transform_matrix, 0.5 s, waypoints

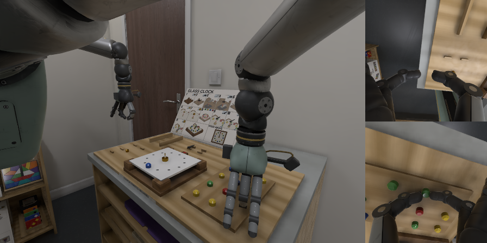R 456 -299 26, -1 0 -100, -94 -35 1, 11, tips 0 -15 129, 23 103 129, 0 13 131, -23 102 129. L 485 324 127, 0 -1 -100, 7 -100 1, 18, tips 0 19 129, 23 -103 129, 0 -17 130, -23 -102 129. Base. Camera 93 -452 303, 69 69 -22, 71 -71 0
right matrix: 0.352 -0.936 -0.009 0.456 -0.936 -0.352 0.004 -0.299 -0.007 0.007 -1.000 0.026; gripper: 0.011; thumb: 0.000 -0.015 0.129; index: 0.023 0.103 0.129; middle: 0.000 0.013 0.131; ring: -0.023 0.102 0.129
left matrix: 0.998 0.066 -0.003 0.485 0.066 -0.998 -0.006 0.324 -0.003 0.005 -1.000 0.127; gripper: 0.018; thumb: 0.000 0.019 0.129; index: 0.023 -0.103 0.129; middle: 0.000 -0.017 0.130; ring: -0.023 -0.102 0.129
base: 0.000 0.000 0.000

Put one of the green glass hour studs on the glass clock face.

right matrix: 0.352 -0.936 -0.010 0.456 -0.936 -0.352 0.003 -0.298 -0.007 0.008 -1.000 0.031; gripper: 0.000; thumb: 0.000 -0.014 0.128; index: 0.023 0.093 0.137; middle: 0.000 0.008 0.128; ring: -0.023 0.093 0.137
left matrix: 0.998 0.066 -0.004 0.485 0.066 -0.998 -0.007 0.323 -0.004 0.006 -1.000 0.126; middle: 0.000 -0.016 0.130; ring: -0.023 -0.103 0.129
